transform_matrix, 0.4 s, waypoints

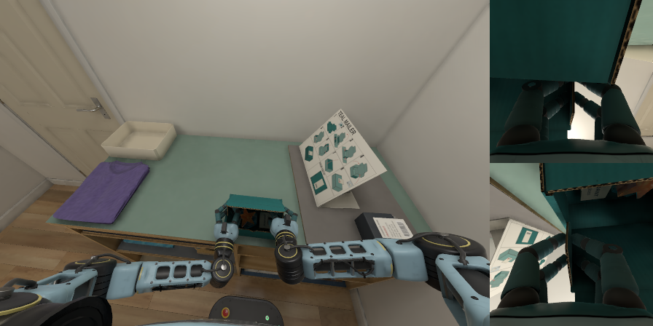R 425 -101 122, 85 -4 -53, 10 99 7, 4, tips 19 -13 130, 19 7 128, -19 10 130, -19 -10 129. L 437 96 108, 99 5 -12, -6 100 -8, 0, tips 19 9 129, 19 -5 128, -19 -7 129, -19 7 128. Base. Camera 132 8 694, 68 6 -73, 9 -100 0
right matrix: -0.524 0.095 0.846 0.425 0.111 0.993 -0.043 -0.101 -0.844 0.072 -0.531 0.122; gripper: 0.004; thumb: 0.019 -0.013 0.130; index: 0.019 0.007 0.128; middle: -0.019 0.010 0.130; ring: -0.019 -0.010 0.129
left matrix: -0.117 -0.058 0.991 0.437 -0.086 0.995 0.048 0.096 -0.989 -0.080 -0.122 0.108; gripper: 0.000; thumb: 0.019 0.009 0.129; index: 0.019 -0.005 0.128; middle: -0.019 -0.007 0.129; ring: -0.019 0.007 0.128
base: 0.000 0.000 0.000

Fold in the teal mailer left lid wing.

right matrix: -0.528 0.093 0.844 0.424 0.105 0.994 -0.043 -0.100 -0.843 0.066 -0.534 0.121; gripper: 0.009; thumb: 0.019 -0.014 0.130; index: 0.019 0.010 0.128; middle: -0.019 0.013 0.130; ring: -0.019 -0.011 0.129
left matrix: -0.119 -0.062 0.991 0.438 -0.077 0.996 0.053 0.096 -0.990 -0.070 -0.123 0.108; thumb: 0.018 -0.003 0.123; index: 0.019 0.013 0.117; middle: -0.019 0.009 0.121; ring: -0.019 -0.013 0.116
